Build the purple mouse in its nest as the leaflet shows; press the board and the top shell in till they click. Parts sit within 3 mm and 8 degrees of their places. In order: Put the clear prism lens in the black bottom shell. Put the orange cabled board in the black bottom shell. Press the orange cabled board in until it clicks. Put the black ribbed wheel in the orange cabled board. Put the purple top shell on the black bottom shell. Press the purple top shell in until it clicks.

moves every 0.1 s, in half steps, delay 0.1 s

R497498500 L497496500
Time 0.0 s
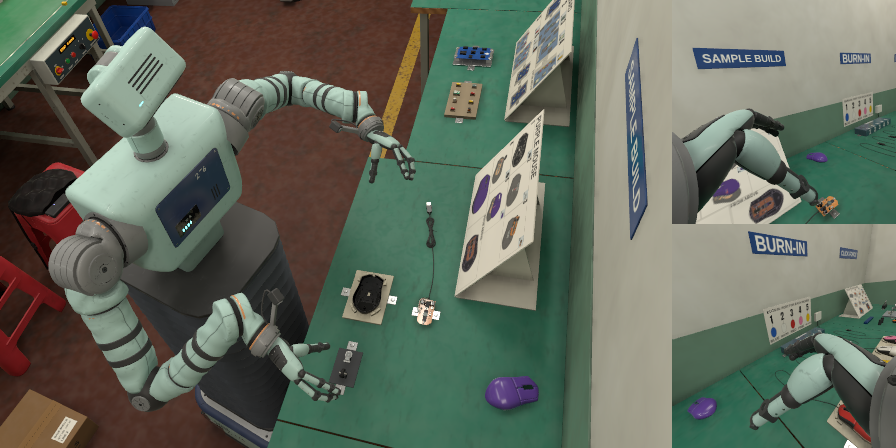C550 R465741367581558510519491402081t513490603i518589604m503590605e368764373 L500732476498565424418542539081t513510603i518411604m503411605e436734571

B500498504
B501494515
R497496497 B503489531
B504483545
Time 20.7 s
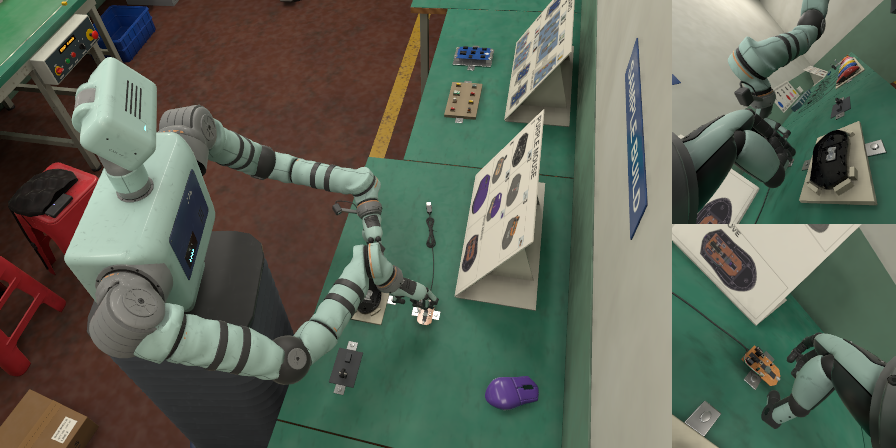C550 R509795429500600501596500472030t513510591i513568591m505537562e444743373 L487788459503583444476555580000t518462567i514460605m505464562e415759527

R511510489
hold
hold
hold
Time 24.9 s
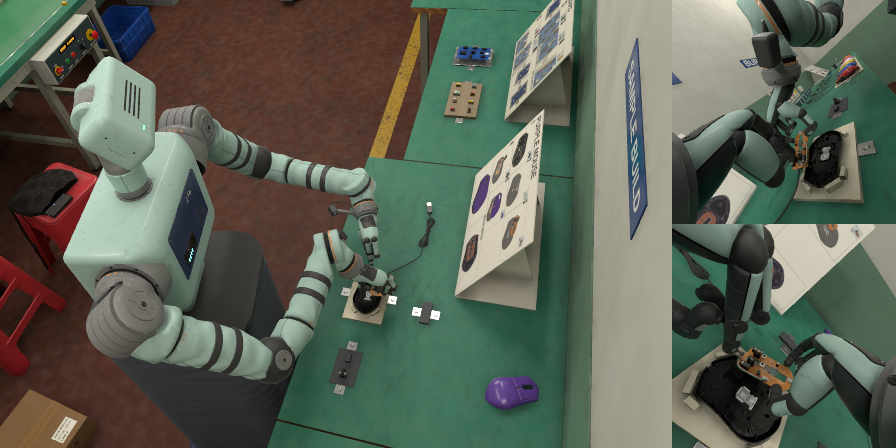C550 R486796442500600500596500472019t514517591i514560592m505538553e434753378 L485789459503583444474555580000t518462567i514460605m505464562e413760527

R474516514e490508513 L494498500
R489518503 L494498500
R496510499
hold
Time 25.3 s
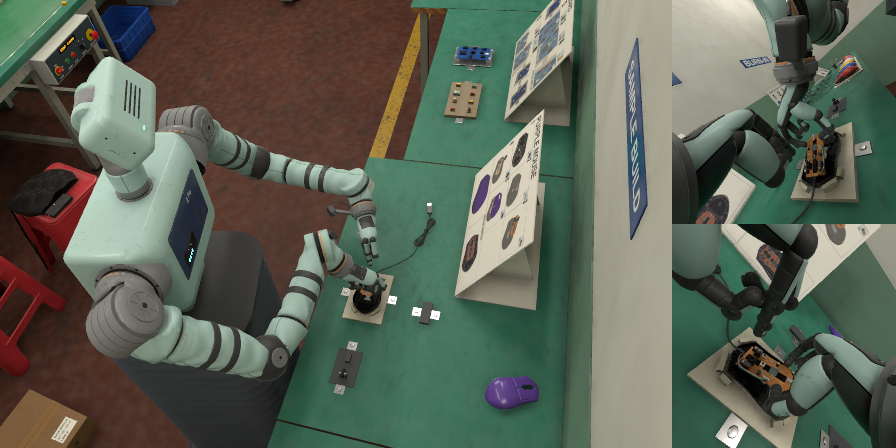C550 R481800444500600500596500472019t514517591i514560592m505538553e431755381 L484790459503583444474555580000t518462567i514460605m505464562e412760528

R499498499
hold
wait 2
R499504499500500497500 L495508486500498500500
R497510500499498496500 L490518476
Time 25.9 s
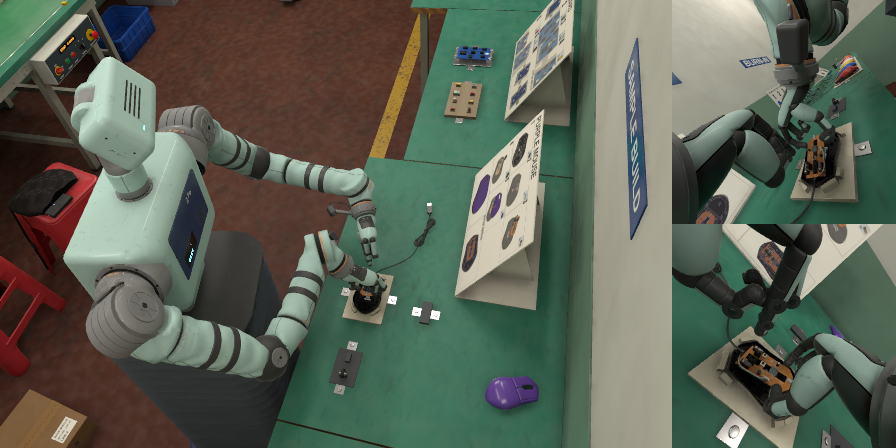C550 R481800444500600500596500472019t514517591i514560592m505538553e431755381 L484790459503583444474555580000t518462567i514460605m505464562e411760528

R496510499 L488524467
R497508497500498500500 L488526464
R499506499500498500500 L491524473501500499500
R499504499 L492520483
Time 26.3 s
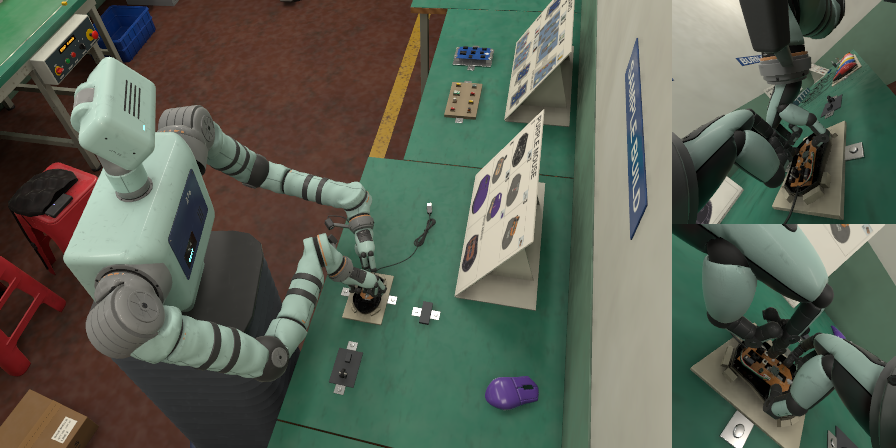C550 R481803444501600499596499473019t514517591i514560592m505538553e431755381 L482796452504583444473555579000t518462567i514460605m505464562e410763523

L495516489
L499512496
L499506499
hold
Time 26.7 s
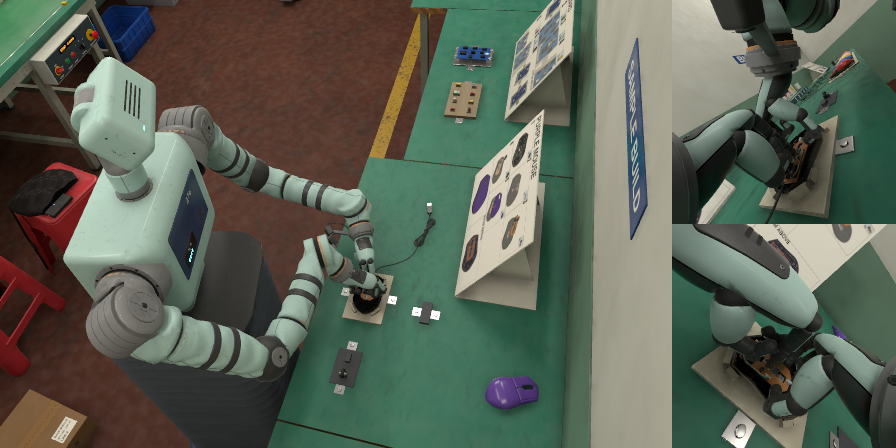C550 R481804444501600499596498473019t514517591i514560592m505538553e431755381 L481800451504583444474554580000t518462567i514460605m505464562e410764520

hold
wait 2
L499500499
L499504499
L499506499
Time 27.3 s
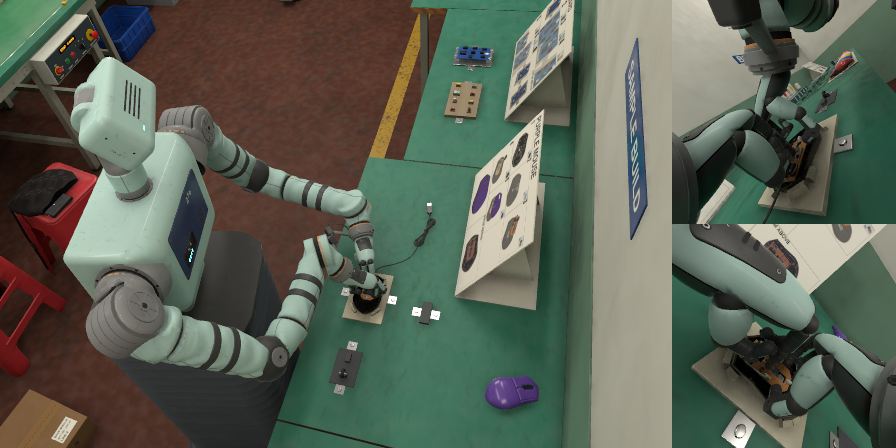C550 R481804444501600499596499473019t514517591i514560592m505538553e431755381 L481801451504583445474554580000t518462567i514460605m505464562e410764520

L499504499
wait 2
Rt499503499i501494498 Li500501500
Rt499501499i500498499
Rt500499500i500501500
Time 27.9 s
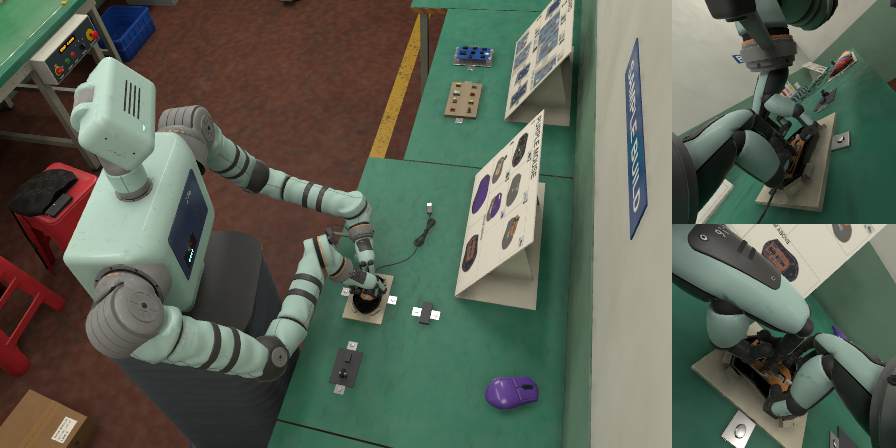C550 R481804444501600499596498473019t514517591i514560592m505538553e431755381 L481802451504583444474554580000t518462567i514459605m505464562e410764519

Rt500498500i500502500 Li500501500
Rt500497500i500504500m500500501 Li500501500
Rt500498500m500499504 L497498497
Rm500498506
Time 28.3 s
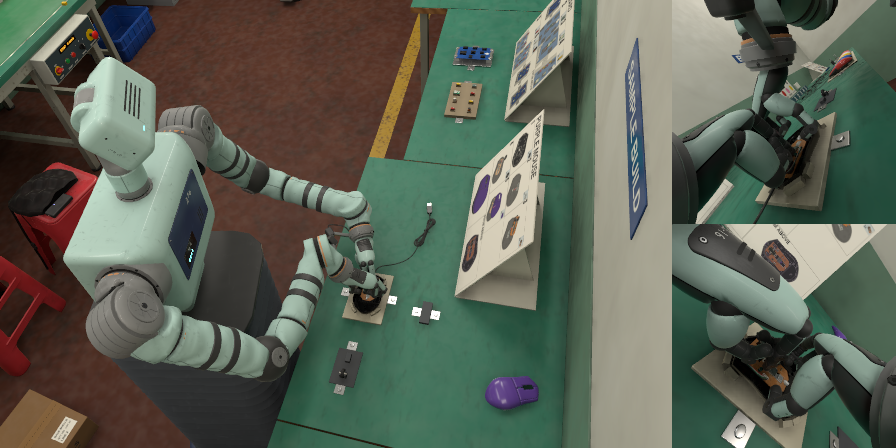C550 R481804444501600499596498473022t514515591i514562592m505538553e431755381 L481802451504583445474554580000t518463567i514460605m505464562e410764519

Rm500499506
Ri500500499m500500505
hold
Rm500500502 L499500499
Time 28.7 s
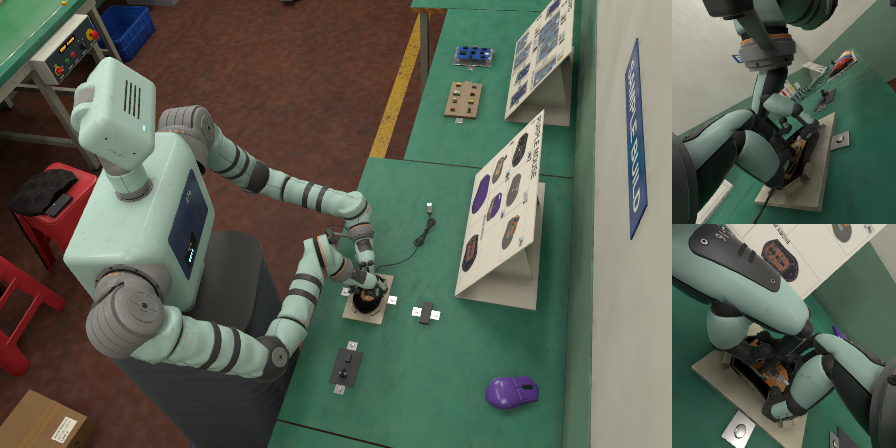C550 R481804444501600499596499473023t514514591i514564592m505536559e431755381 L481802451504583445474554580000t518463567i514460604m505464562e410765519

Rm500500501 L499502499
hold
L499502499
hold
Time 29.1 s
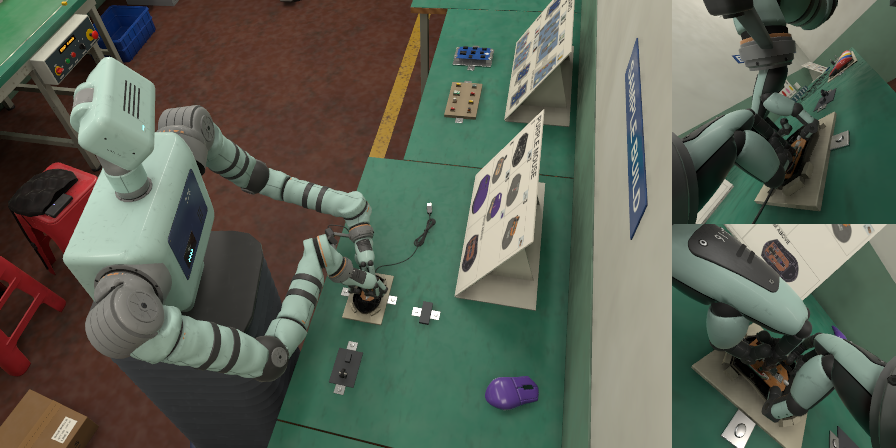C550 R481804444501600499596498473023t514514591i514563591m505536562e431755381 L481802451504583444474555579000t518463567i514460605m505464562e410765519

hold
R499478499
R496460493501500499500
R486452469507500496500e491510459
R476452440514502495500e480518425
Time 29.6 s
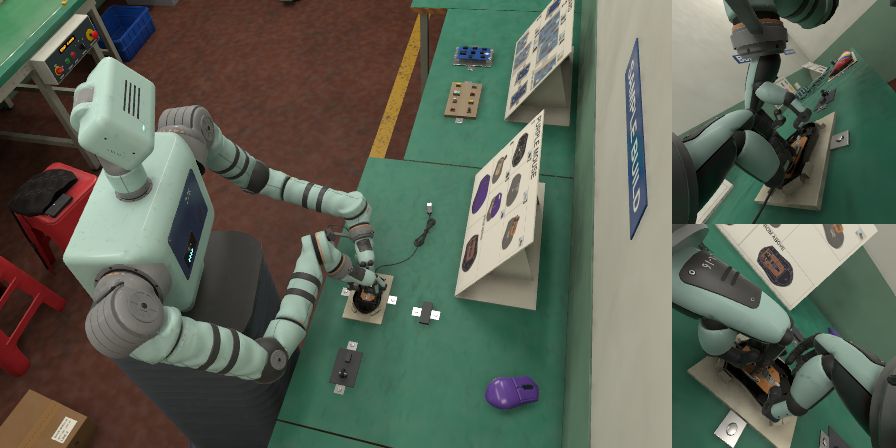C550 R481799443502600501596498473023t514514591i514563591m505536562e430756380 L481802451504583444474555579000t518463567i514460605m505464562e410765519

R466468416524504493500e465520392 L499508496
R459486400530504491500e453512365 L499514496
R458494393534504489500e443496355 L499520496501502501500i500500499
R458498393534504489500e436478353 L499524496
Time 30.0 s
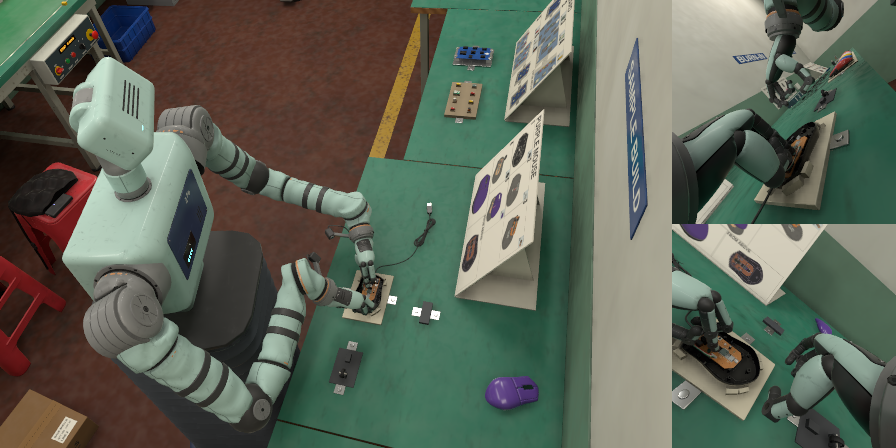C550 R473793425509598519596497471023t514514591i514563591m505536562e423759357 L481802451504583444474555579000t518463567i514459605m505464562e410765519

R458498393534504489500e427462359 L497524494i500499500
R461498396536504491500e420448369 L497526494
R463498405533504491500e421440387 L499528493
R467500415528504492500e425440411 L499528493i500501500
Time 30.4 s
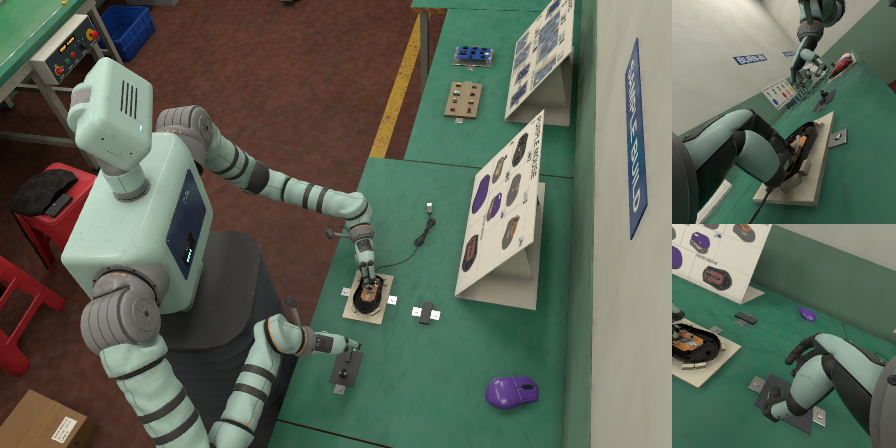C550 R465792403517588544594498467023t514514591i514563591m505536562e408751326 L481803451504582443474556579000t518463567i514458605m505464562e410765518

R477510439518502493500e444458445
R488518462509500497500e466476474
R499514482 Li501504499
R503504494 Li501505498
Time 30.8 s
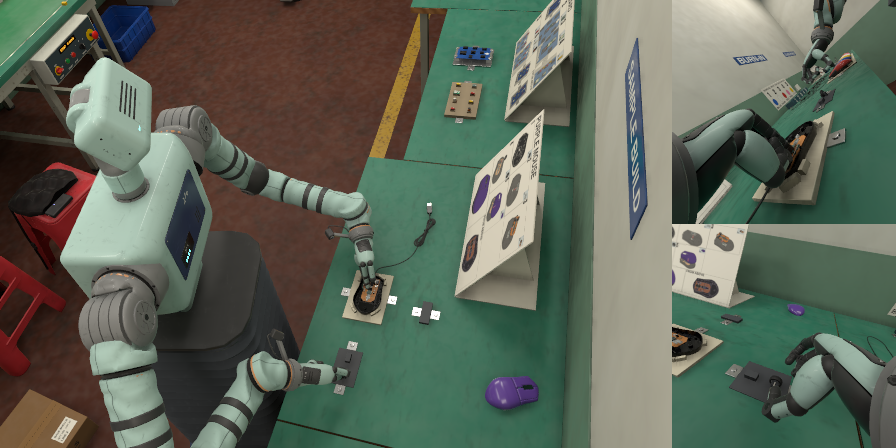C550 R460794393521582553594498466023t514514591i514563591m505536562e396742313 L481803451504582443474556579000t518463567i514456606m505464562e410765518

Li501506498
Li501507497
Li501510496
Li502511495
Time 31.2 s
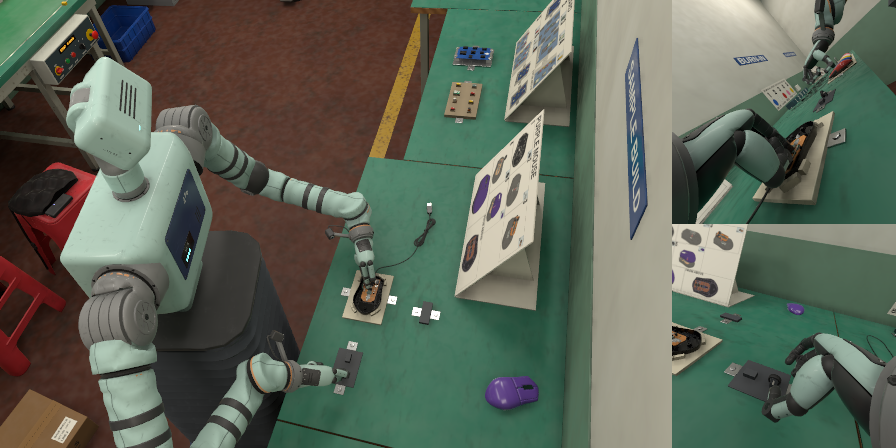C550 R459794392521582553594498466023t514514591i514563591m505536562e395741313 L481803451504582443474556579000t518463567i514455606m505464562e410765518

R507500499 Li502510496
R511502497 Li502510497
R510502499 Li502510497
Li501511496
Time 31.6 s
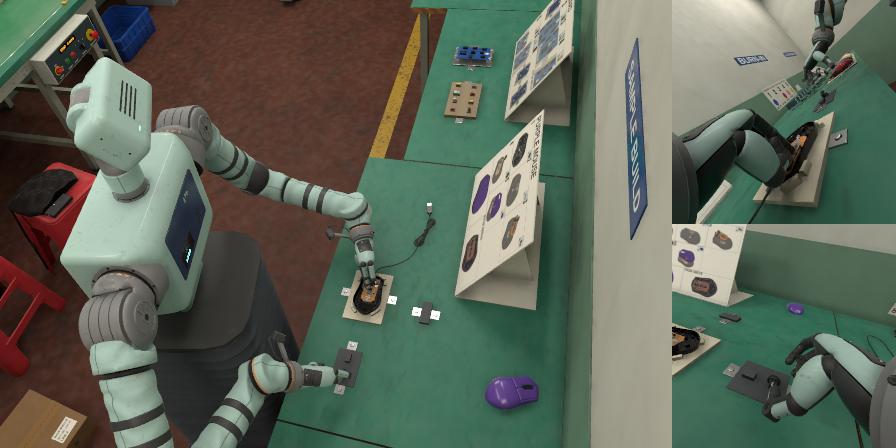C550 R460795392521582553594498466023t514514591i514563591m505536562e396741313 L481803451504582443474556579000t518463567i514456606m505464562e411765518

R504498499 Li501510496
R504498499 Li501511496
hold
Rt500500501i499502503
Rt500495508i498508510 Li502512496
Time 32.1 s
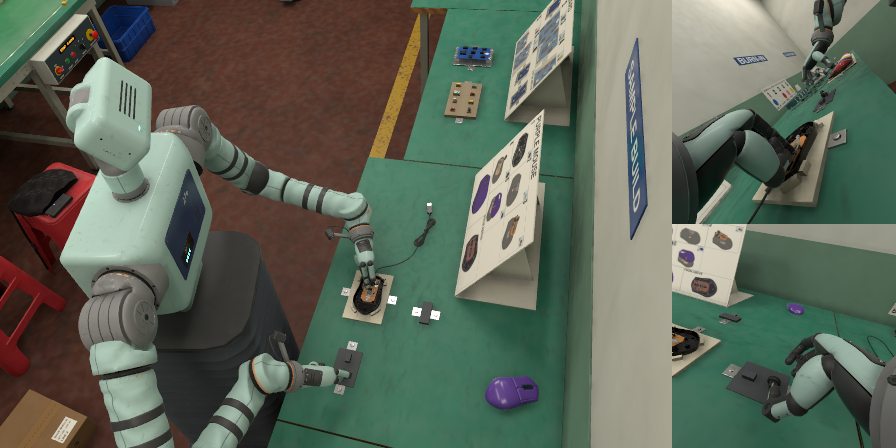C550 R460794392521582553594498466023t514514591i514563591m505536562e396742313 L481803451504582443474556579000t518463567i514457606m505464562e410765518

Rt500486513i498517513
Rt499478511i500521509
Rt501481505i501513503
Rt499489500i501507499
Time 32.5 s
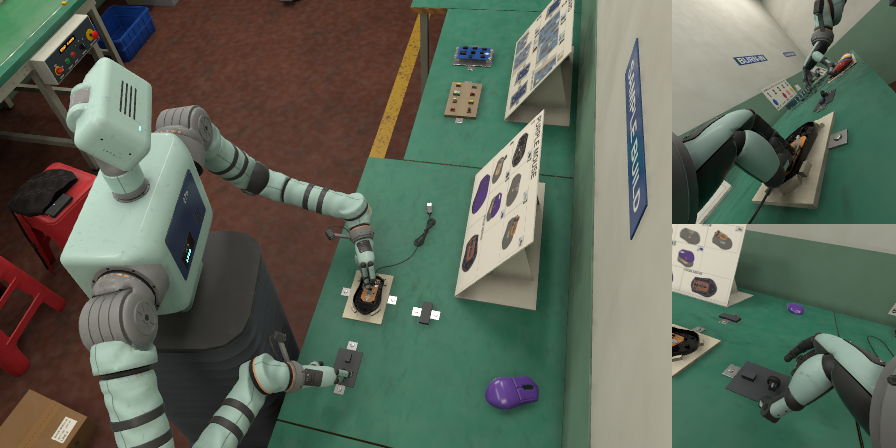C550 R461794392521582553594498466045t514502604i511582605m505536562e396742313 L481803451504582443474556579000t518463567i514458605m505464562e411765518

Rt499495499
Li502511496
hold
R506500500t500505501i500495500 L499522496
R508504500t500511501i500489500 L497512497i502511495
